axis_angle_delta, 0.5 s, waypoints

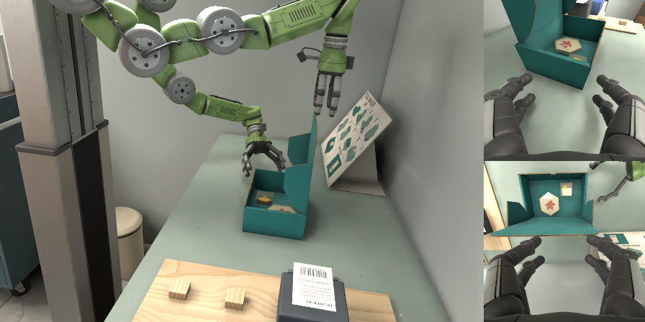R 603 59 1144, -1 0 -100, 0 100 0, 70, tips 18 -43 147, 18 43 147, -18 43 147, -18 -42 146. L 457 193 874, 33 -82 -47, -93 -38 1, 100, tips 19 58 147, 18 -58 147, -18 -58 147, -18 57 147. Base. Camera 508 -888 1381, -11 91 -41, 99 15 7

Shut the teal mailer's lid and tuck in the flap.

right position: 2.2 0.0 0.1; rotation: 0.38 -0.92 0.02 1.1; gripper: 7.0; thumb: 0.0 0.1 0.0; index: 0.0 0.0 0.0; middle: 0.0 0.0 0.0; ring: 0.0 0.0 0.0
left position: 0.0 0.0 0.1; rotation: -0.46 0.61 0.65 0.1; gripper: 10.0; thumb: 0.0 0.0 0.0; index: 0.0 0.0 0.0; middle: 0.0 0.0 0.0; ring: 0.0 -0.1 -0.1
base: 0.0 0.0 0.0
